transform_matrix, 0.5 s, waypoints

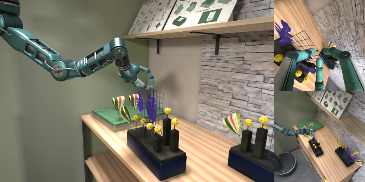R 617 -355 333, 81 -12 -57, 21 -85 48, 24, tips 0 -21 152, 18 10 153, -18 10 152. Base. Camera 111 -1055 489, 52 83 -21, 85 -53 1
matrix: 0.545 0.208 0.812 0.617 0.509 -0.852 -0.124 -0.355 0.666 0.481 -0.570 0.333; gripper: 0.024; thumb: 0.000 -0.021 0.152; index: 0.018 0.010 0.153; middle: -0.018 0.010 0.152
base: 0.000 0.000 0.000

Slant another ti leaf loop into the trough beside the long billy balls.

matrix: 0.207 0.294 0.933 0.665 0.853 -0.521 -0.025 -0.297 0.478 0.801 -0.359 0.392; gripper: 0.058; thumb: 0.000 -0.037 0.152; index: 0.033 0.019 0.153; middle: -0.032 0.019 0.152
